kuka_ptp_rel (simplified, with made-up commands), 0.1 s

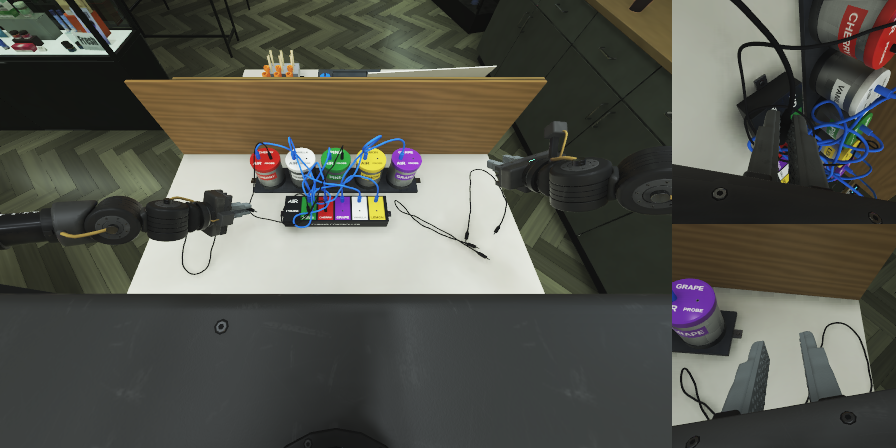R joints 84 81 -102 132 -29 -47 -85, 517 -419 267, 80 0 -60, 19 -95 25, 28. L joints 67 68 -109 127 -7 -30 -6, 455 267 137, 56 -44 -70, 63 -31 71, 9. Torso joints 830. Base. Head 0 63. Camera 113 0 706, 46 0 -89, 0 -100 0

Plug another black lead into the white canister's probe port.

L: PTP_REL {A1 -1.65, A2 -0.74, A3 0.69, A4 0.00, A5 4.07, A6 -0.13, A7 -8.68}
L: GRIP(0.0)
